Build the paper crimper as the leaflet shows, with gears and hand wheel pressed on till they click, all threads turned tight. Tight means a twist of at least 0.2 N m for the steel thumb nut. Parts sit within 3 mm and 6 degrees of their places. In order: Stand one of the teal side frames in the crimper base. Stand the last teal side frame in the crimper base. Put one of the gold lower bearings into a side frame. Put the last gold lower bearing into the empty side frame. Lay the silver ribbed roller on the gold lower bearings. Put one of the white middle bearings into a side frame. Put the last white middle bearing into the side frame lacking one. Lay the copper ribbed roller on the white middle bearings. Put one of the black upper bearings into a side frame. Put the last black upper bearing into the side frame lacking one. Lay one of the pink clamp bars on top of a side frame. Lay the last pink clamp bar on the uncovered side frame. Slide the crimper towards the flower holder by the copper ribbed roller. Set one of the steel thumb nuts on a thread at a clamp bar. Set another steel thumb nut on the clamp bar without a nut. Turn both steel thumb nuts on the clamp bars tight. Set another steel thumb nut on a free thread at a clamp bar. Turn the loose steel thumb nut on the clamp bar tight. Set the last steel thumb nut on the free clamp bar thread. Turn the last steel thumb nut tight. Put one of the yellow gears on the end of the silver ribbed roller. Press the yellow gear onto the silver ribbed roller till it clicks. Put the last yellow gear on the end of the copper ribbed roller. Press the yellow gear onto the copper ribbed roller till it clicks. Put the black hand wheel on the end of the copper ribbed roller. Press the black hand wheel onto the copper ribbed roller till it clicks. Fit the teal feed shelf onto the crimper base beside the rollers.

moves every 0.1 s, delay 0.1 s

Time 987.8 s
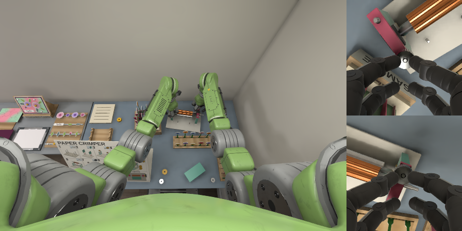C562 R540693364500600501598500519009t518487646i518512646m482513647r482487647e544623286 L493693357500600500575500433009t518513647i518488648m482487647r482513646e464626285 E500562

R491504499499556500500 L507499496500445500500
R491504500500558501500 L508499498500443500500i500499500
R491504502500558501500i500502502 L509499500500443500500i500499500
R492504503499558501500 L508499502500443500500
R494504504499558501500i500502502 L507500504500443500500
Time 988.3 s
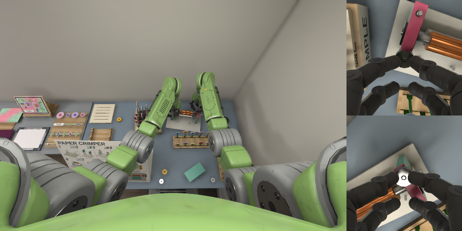C562 R535693366501600501565500424010t518487646i518513646m482513647r482487647e543625289 L497693356499600500594501533009t518513647i518487647m482487647r482513646e466628286 E500562

R495504505499557501500 L506500505500443500500
R496504506500558501500i500502502 L505500506500443499500
R498504507500558501500 L503499507501443500500
R500504507500558501500 L501499508500443500500
R502505506500558501500 L500500508500443500500
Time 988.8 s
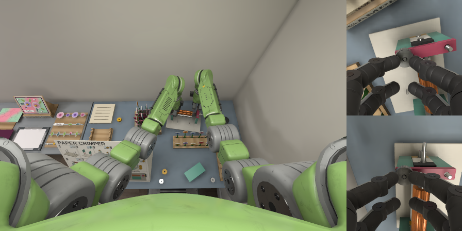C562 R535693370500600500468500405010t518487646i518513646m482513647r482487647e542625294 L500693359499600500519500598009t518513647i518487647m482487647r482513646e468627290 E500562

R504505505500557500500 L498500509500443500500
R506505504500557500500i500503503 L496500508500443500500
R507504503500558500500 L495500507500442500500
R508504501501558500500i500504503 L494500506500442500500
R509505499501558500500i500505503 L493499504501443500500
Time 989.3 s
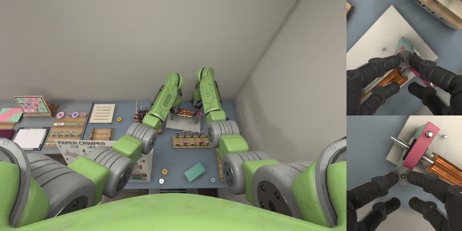C562 R538693373500600499402500479008t518487646i518511646m482513647r482487647e544625296 L499693364500600500424500565009t518513647i518487647m482487647r482513646e469626293 E500562

R509505497501558500500i500506503 L492499502501443500500
R509505496500558500500 L491500500500443500500
R508505494500558499500i500507503 L491499500500443500500
R507505492500558499500 L491500498500443500500
R506505491500557499500i500508503 L492500495500443500500
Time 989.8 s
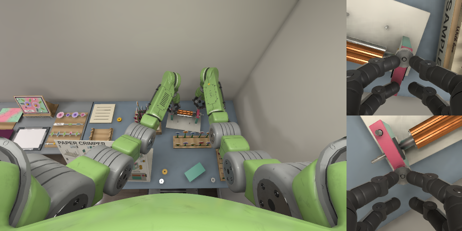C562 R542694371500600500432500573008t518487646i518510646m482513647r482487647e545628294 L494693364499600500405500468009t518513647i518487647m482487647r482513646e467628292 E500562

R504503490500550499500 L494500493500443500500
R503502491500540499500i500509504 L495499493500444500500
R501500496500516499500 L496501493500451500500
R500499500499490500500i500508503 L497503494500461500500
R499499504499467500500i500508503 L499504497500485500500
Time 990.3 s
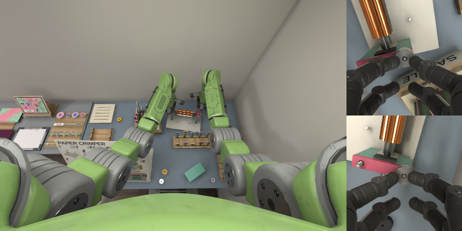C562 R543693369500600500485500599010t518487646i518513647m482513647r482487647e546630292 L491693361499600500473500404009t518513647i518487647m482487647r482513646e465631289 E500562

R497499506500453500500i500507502 L500504501500512500500
R494500506500446500500i500501500 L502504504500534500500
R493499506501444500500i500495498 L503504505500549500500t500500499i500498501
R492499504501443500500i500494497 L505503505500556500500i500497502e504497508
R492499502500443500500 L506503504500558501500
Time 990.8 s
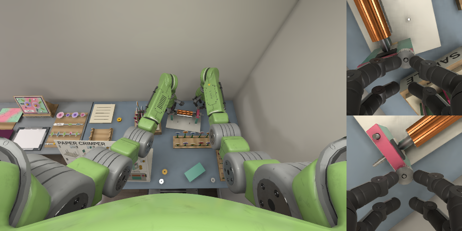C562 R541693372500600500419500559015t518487646i518518649m482513647r482487647e545627294 L492694363500600500443500418008t519513647i518489645m482487647r482513646e465630290 E500562

R492500501500444499500 L507503502500558501500
R491499499500444500500e496492502 L508503500500558501500i500496502
R491499496500443500500 L508504497500558500500
R492498495500443500500 L508504495500558500500i500495503
R493500493500444500500 L507504493500558501500
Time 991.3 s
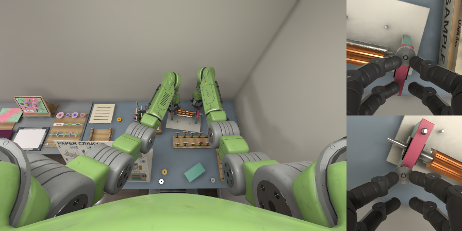C562 R536693371500600500413500451011t518487646i518514646m482513647r482487647e543625294 L496694365500600500401500516008t519513646i518488645m482487647r482513646e468627292 E500562

R494499493500444500500 L506504492500558501500i500495503
R495499492500443500500 L504504491500558501500
R497499491500443500500 L503504489500559500500i500494503
R499500490500444500500 L501505488500558500500
R500499490500444500500 L499505488500558501500
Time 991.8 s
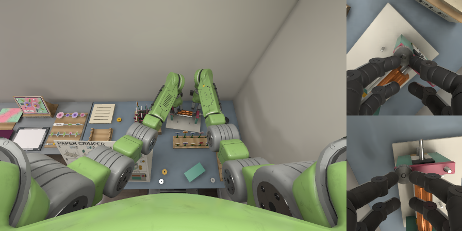C562 R534693368500600500497500400011t518487646i518514646m482513647r482487647e542625290 L500694362500600500464500593009t519513646i518488646m482487647r482513646e468627290 E500562

R501499491500444500500 L497505488500558501500
R503500492500444500500 L495505489500558500500i500494503
R505500494500443500500e503494496 L493505490500558500500
R506500495500443500500 L492505492500558500500i500493503
R507499496500443500500 L492502493500551500500i500492503
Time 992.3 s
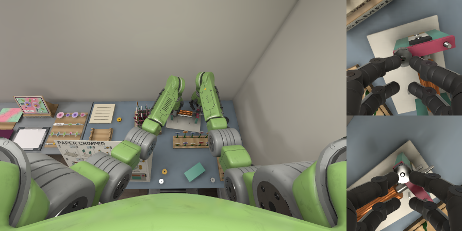C562 R536693365500600500578500438011t518487646i518514646m482513647r482487647e543625288 L500694358500600501553500585008t519513646i518489646m482487647r482513646e467628288 E500562

R507500498500444500500 L492499495500541500500
R506501499500451500500 L494498497500526500500
R505502500500462500500 Li500493502
R502503499500486500500 L499499499i500501499
R498504498500513500500i500500501 Li500505498
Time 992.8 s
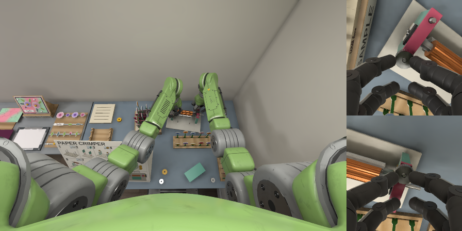C562 R540694364500600500596500527010t518487646i518513646m482513647r482487647e545623286 L497693356500600501592500540016t519513646i518481649m482487647r482513646e466629284 E500562

R493504498500537500500
R491504498499553500500
R490504500499560500500i500502502
R490504501499562500500
R491504502499563501500i500503502
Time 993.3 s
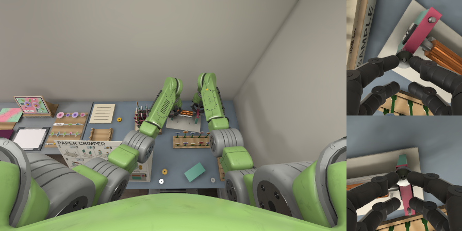C562 R537694365501600501587500451009t518487646i518512645m482513647r482487647e543625288 L497693356500600501592500540011t519513646i518486647m482487647r482513646e466629285 E500562

R492504504499562501500i500503502
R494505505499562501500
R495504506500562501500i500504503
R497504506500563501500
R499504506500563501500i500505503
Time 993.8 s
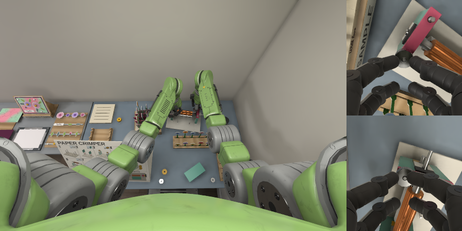C562 R535694368501600501506501400009t518487646i518511645m482513647r482487647e542625291 L497693356500600501592500540011t519513646i518486647m482487647r482513646e466629285 E500562

R500502506500555501500i500505503
R501499505500543501500
R500498502500527501500i500507503
R499499499500512500500i500507503
hold
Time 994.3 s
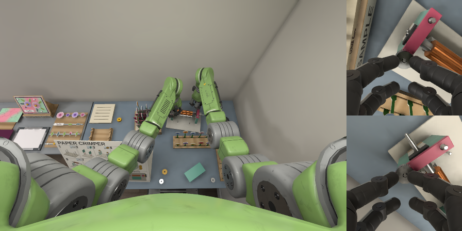C562 R536693371500600500428500431010t518487646i518513647m482513647r482487647e543625294 L497693356500600500592500540011t519513646i518486647m482487647r482513646e466629284 E500562

hold
Ri500505501
Ri500498498
R499501499500494500500i500496497
R498503498500485500500i500496498
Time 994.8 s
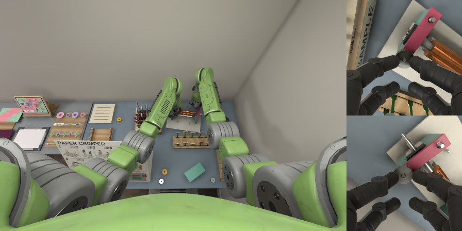C562 R535693371500600500428500431014t518487646i518516648m482513647r482487647e542625294 L497693356500600501592500540011t519513646i518486647m482487647r482513646e466629285 E500562

R499503497500490500500
R500502499500505500500i500498500
R502502500500520500500
R504502501500529500500
R504499501500528500500t500503499i500494498m500494498r500506498
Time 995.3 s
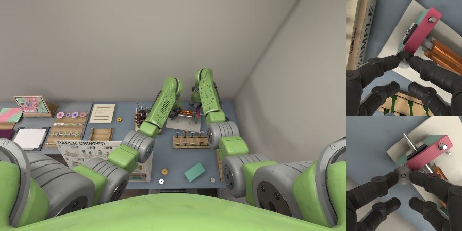C562 R535694371500600500424500435011t518486646i518514647m482513647r482487647e543625295 L497693356500600501592500540011t519513646i518486647m482487647r482513646e466629285 E500562

R504497501500524500500t501507498i500489496m500489496r500511496
R503496501501515500500t501509497i500485494m500486494r500514494
R501496500t500507497i500488495m500491496r500509496
Rt500504498i500490496m500497499r500503499
Rt500494503i500501500m500507503r500493503
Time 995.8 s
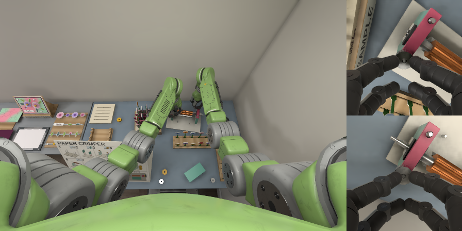C562 R536693371500600500409500460001t518494644i518511646m482506644r482494644e543625294 L497693356500600500592500540011t519513646i518486647m482487647r482513646e466629284 E500562

Rt500493503
Ri500506502r500494502
Rt500496501i500506501m500506501r500494501 Lt500505500i500496499m500495500r500504500
Rt500491500i500509500m500510500r500490500 Lt500510500i500491499m500490500r500510500
R499500499t500490500i500511500m500511500r500489500 Lt500510500i500490500m500490500r500510500
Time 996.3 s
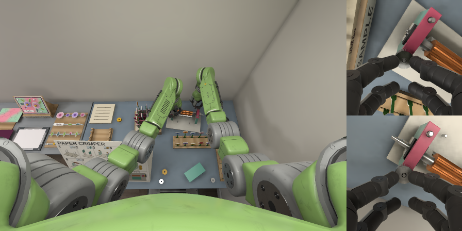C562 R537693372500600500409500460013t518486647i518514647m482514647r482486647e543625294 L497693356500600500592500540015t519516646i518485646m482485647r482515646e466629284 E500562

Rt500492500
hold
R500499499500501500500
hold
L500500498
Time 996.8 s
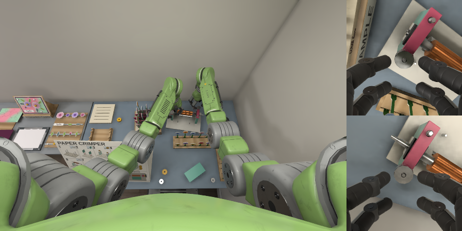C562 R537693372500600500408500460032t518476647i518524647m482524647r482476647e543625295 L497693356500600501592500540031t519524646i518476647m482476647r482524646e466629284 E500562

hold
hold
R500500499
L500500498499500500500
R500501499 L500501498
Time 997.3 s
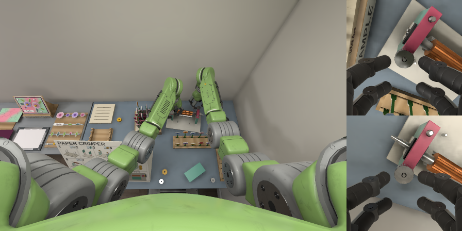C562 R537694372500600500408500460032t518476647i518524647m482524647r482476647e543625295 L497693355500600500592500540032t519524646i518476647m482476647r482524646e466629284 E500562

R499504499 L500504499
R499506499 L499506499
R500506499 L499507499
R500505499 L499505500
R500503499 L500503499
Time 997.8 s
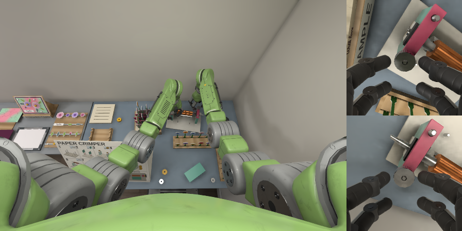C562 R537696372500600500408500460032t518476647i518524647m482524647r482476647e543625295 L497697355500600499592500540032t519524646i518476647m482476647r482524646e466629285 E500562

R499501499
hold
hold
Rt500502500i500499500m500498500r500502500 Li500501500m500501500r500499500
Rt500506500i500495500m500494500r500506500 Lt500496500i500505500m500505500r500495500
hold
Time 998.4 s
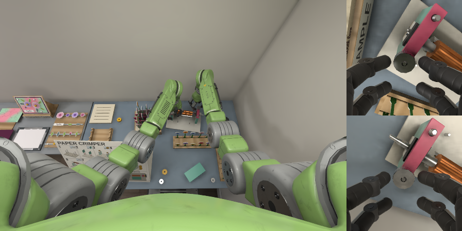C562 R537697372500600500408500460031t518477647i518524647m482523647r482477647e543626295 L498697355500600500592500540031t519524646i518477647m482477647r482523646e466629285 E500562

Rt500506500i500495500m500494500r500506500 Lt500496500i500505500m500505500r500495500
Rt500501500i500495500m500494500r500506500 Lt500496500i500505500m500505500r500495500
Ri500498500m500494500r500506500 Lt500496500i500501500m500505500r500495500
Ri500500499m500494500r500506500 Lt500501500m500505500r500495500
Rm500494500r500506500 Li500500499m500505500r500495500
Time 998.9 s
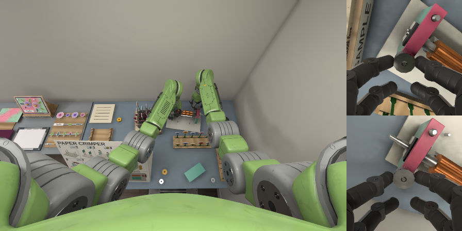C562 R537697372500600500408500460023t518480647i518519647m482513647r482487647e543625295 L498697355500600500592500540023t519519647i518480647m482485647r482515647e466629285 E500562

Rm500494500r500506500 Lm500505500r500495500
Rm500494499r500506499 Lm500505500r500495500
Ri500501500m500494499r500506499 Lm500505500r500495500
Rt500511496i500487496m500487494r500512494 Lm500505500r500495500
Rt500524489i500470486m500472482r500528482 Li500500501m500505500r500495500
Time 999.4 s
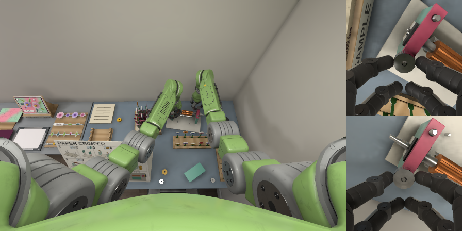C562 R537697372500600500408500460023t518481647i518520646m482507647r482493647e543626295 L498697355500600500592500540024t519520646i518480646m482491647r482509647e466629285 E500562

Rt500533481i500458474m500461468r500539468 Lt500492497i500513496m500512494r500488494
Rt500533481i500458473m500461468r500539468 Lt500478491i500531486m500528482r500472482
Rm500461469r500539469 Lt500469484i500544473m500540468r500460468
L499499499501501500500t500469483i500543471m500540467r500460467
R500498498500505500500 L498498499501506500500m500540468r500460468
